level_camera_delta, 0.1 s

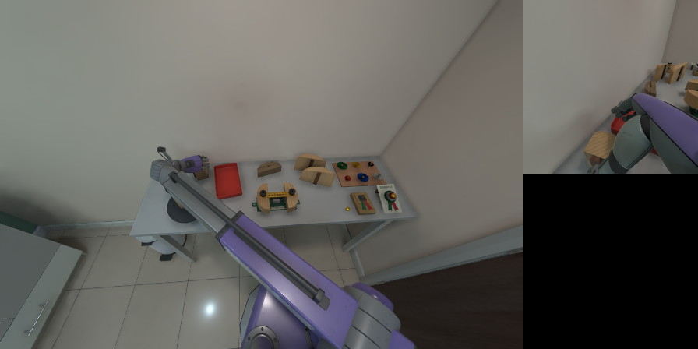R -333 654 588, -26 77 58, 91 0 40, 93, tips 15 -8 122, 21 102 120, 4 103 123, -13 104 120, -28 100 99. Base. Camera 789, 0 79 61, 100 0 0

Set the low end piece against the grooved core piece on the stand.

R497523505500500500500t500500500i500500501m500501500r500500500l500500500 B500500500
